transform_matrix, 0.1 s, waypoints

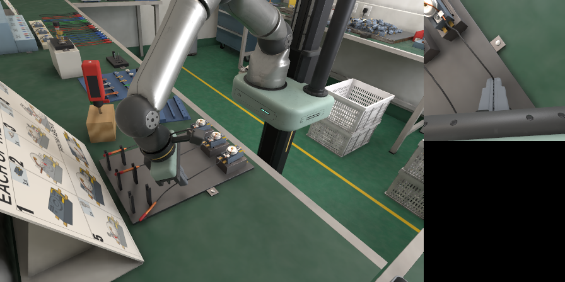R 538 241 43, -41 2 -91, 49 85 -21, 0. Base. Camera 772 632 503, -50 -63 -60, -82 57 8
matrix: -0.766 0.492 -0.414 0.538 0.533 0.846 0.020 0.241 0.360 -0.205 -0.910 0.043; gripper: 0.000
base: 0.000 0.000 0.000

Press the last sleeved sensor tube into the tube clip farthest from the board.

matrix: -0.783 0.471 -0.407 0.540 0.511 0.860 0.013 0.243 0.356 -0.198 -0.913 0.042; gripper: 0.001
